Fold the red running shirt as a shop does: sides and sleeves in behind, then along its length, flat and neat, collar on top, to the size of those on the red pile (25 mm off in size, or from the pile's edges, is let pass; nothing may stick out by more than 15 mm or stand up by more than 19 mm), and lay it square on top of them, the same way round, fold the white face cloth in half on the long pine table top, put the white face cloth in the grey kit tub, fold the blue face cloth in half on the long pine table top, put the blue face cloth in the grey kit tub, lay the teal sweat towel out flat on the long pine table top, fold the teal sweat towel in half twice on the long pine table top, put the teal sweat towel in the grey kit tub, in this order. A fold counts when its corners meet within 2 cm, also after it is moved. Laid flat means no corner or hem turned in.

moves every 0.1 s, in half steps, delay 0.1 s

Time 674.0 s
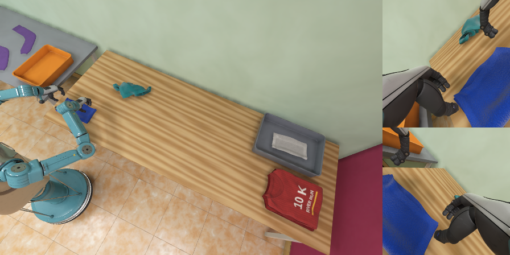C564 R339803428502600508527492596041t515519625i521575625m504575626e366783342 L288802448504600506450507414042t515482625i521425625m504425626e205777418

R484496465504500500500 L485496464505500497500
R484496465504500500500 L485496464503500498500e480502498
R484498465 L485498467502500499500
R486500469502500499500 L487498471502500499500
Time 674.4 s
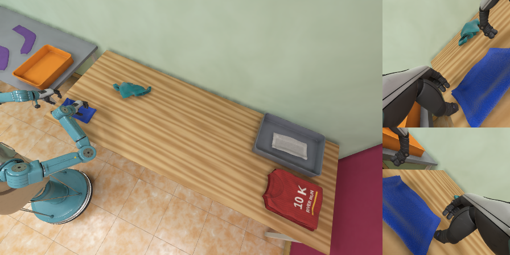C564 R336802421503599511527488596041t515519625i521575625m504575626e367785338 L285802440506599510451511414042t515482625i521425625m504425626e201779417

R486500473502500499500 L488500472502500499500
R489500478502500499500 L490500476502500499500
R491500482502500499500 L491500482502500499500
R494500487 L494500487
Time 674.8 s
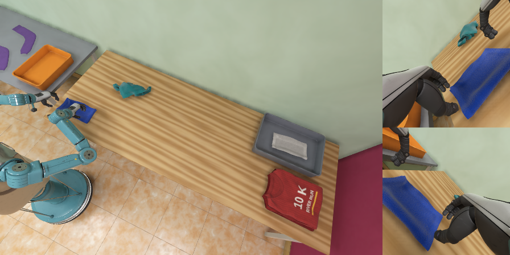C564 R333801415504599513527487595041t515519625i521575625m504575626e368787335 L283801435507599511451513414042t515482625i521425625m504425626e198780416

R495500491 L497500490
hold
hold
R500500500
hold
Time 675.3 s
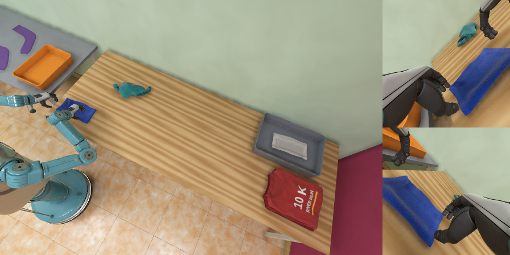C564 R333802414504599513527487595041t515519625i521575625m504575626e368788334 L282801433507599512451514414042t515482625i521425625m504425626e197780416

L500500500
hold
R502502499 L499502498
R501506497 L500506496
R500510493 L502510492
R501514490500498500500 L503514489
R503520486 L503520486500498500500
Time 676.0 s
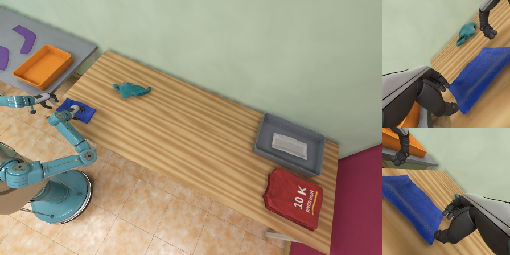C564 R333803413504599513527487595041t515519625i521575625m504575626e369788333 L282803432507599512451514414042t515482625i521425625m504425626e197781416

R505524485 L502524485
R503524486498498501500 L502526485498498501500
R502524487 L502524487
R502524492498498501500e507502484 L502524492498498501500
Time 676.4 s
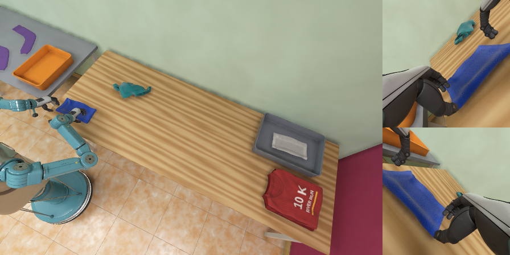C564 R333808410503599512526487596041t515519625i521575625m504575626e370790329 L283808429506599511452513413042t515482625i521425625m504425626e198784414

R501524495 L501524495
R501524497 L501524497
R500524500 L500522500
R501522502 L500522500
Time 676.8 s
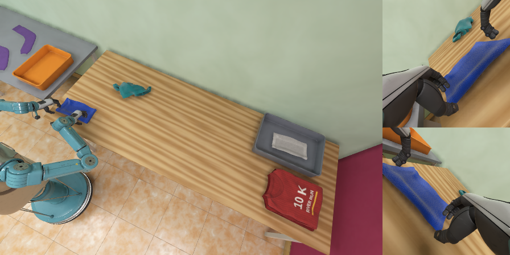C564 R334813409503599512525488596041t515519625i521575625m504575626e371791326 L283813428506599511452512413042t515482625i521425625m504425626e198786413

R500522500 L500522500e496502498
R500522500 L500522500
R500520500 L500520500
R500516500 L500518500
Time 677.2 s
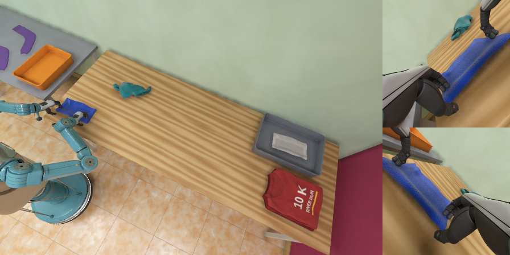C564 R334817409503599512525488596041t515519625i521575625m504575626e370793324 L283817428506599511452512413042t515482625i521425625m504425626e197787412

R500514500 L500514500
R500510500 L500508500
L500504500
R500502500
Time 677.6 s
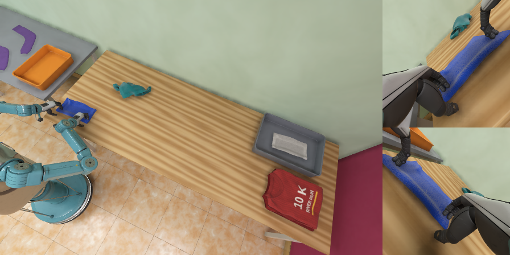C564 R334820409503599512525488596041t515519625i521575625m504575626e370794323 L283820428506599511452512413042t515482625i521425625m504425625e196788411

Rm500500499
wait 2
R501500502t500504500i500497500m500497500 L502502503t500495500i500503500m500504500
R500500504502500499500t500506499i500496500m500496500 L503502505502500499500t500493500i500505500m500505500
R501500506504500500500i500496500m500496500 L503500505503500498500i500505500m500505500
